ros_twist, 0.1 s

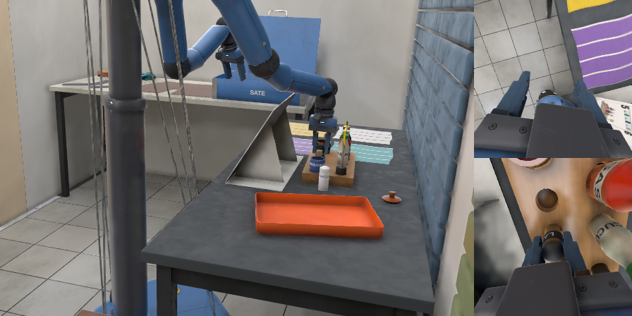R 565 -75 77, -1 0 -100, 79 -62 -1, 31. L 438 423 275, 31 15 -94, 43 -90 0, 68. Base. Camera -419 -1552 568, 39 87 -29, 92 -40 4

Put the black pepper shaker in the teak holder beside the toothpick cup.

right_twist: {linear: {x: -0.003, y: 0.001, z: -0.021}, angular: {x: 0.00, y: 0.00, z: 0.00}}
right_gripper: {position: 0.026}
left_twist: {linear: {x: 0.000, y: 0.000, z: 0.000}, angular: {x: 0.00, y: 0.00, z: 0.00}}
left_gripper: {position: 0.068}
cmd_vel: {linear: {x: 0.000, y: 0.000}, angular: {z: 0.00}}
